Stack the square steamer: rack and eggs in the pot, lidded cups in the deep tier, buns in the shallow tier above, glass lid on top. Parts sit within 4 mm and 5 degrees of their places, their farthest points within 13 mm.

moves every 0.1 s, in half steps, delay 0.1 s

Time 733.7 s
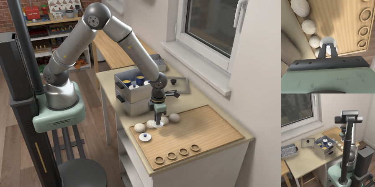C534 R519686474500600500526500403015e456562478

R488410546499496502500
R485418557501496503500
R484430568502496501500
R481440578500496500500
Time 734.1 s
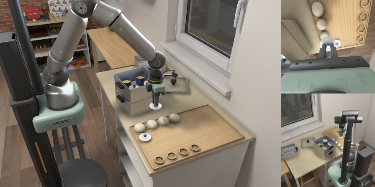C534 R516668486500600500529500404015e445553485

R479450586500496500500
R477460591500496500500
R476470593500496500500
R477478596502496501500
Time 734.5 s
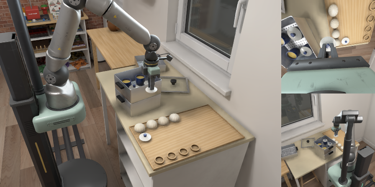C534 R510658506500600499532499405015e437548493

R477480596502496501500
R474482597500496500500
R475482599500496500500
R476484597500496500500
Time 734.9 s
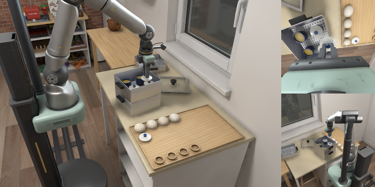C534 R505654527500600500534500406015e433547499

R477490596502496501500
R476496597502496501500
R479508592e521508521
R480520580500498500500
